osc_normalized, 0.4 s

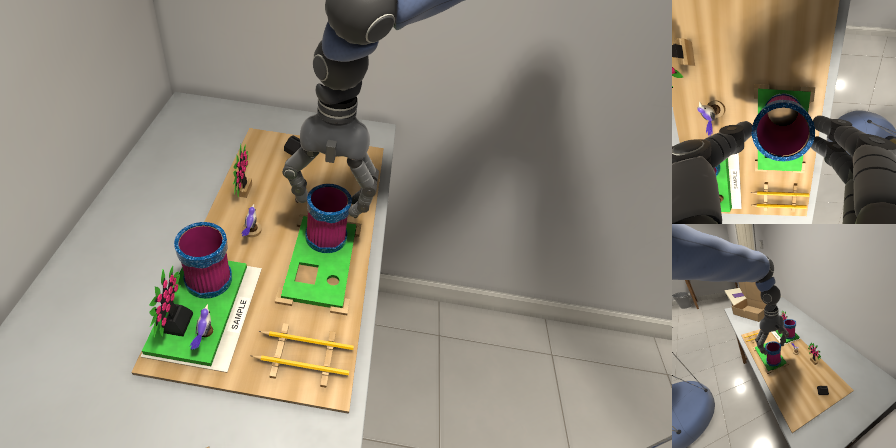R 832 -148 889, 0 -1 -100, -94 -33 1, 76, tips 0 -52 177, 15 47 178, -15 47 178. Base. Camera 569 408 1469, 28 -63 -72, -88 -47 7

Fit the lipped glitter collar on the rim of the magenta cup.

[0.003, -0.002, 0.015, 0.000, 0.000, 0.000, -0.15, 0.000, -0.043, 0.000, 0.000, 0.043, 0.000, 0.000, 0.043, 0.000, 0.000, 0.000, 0.000]
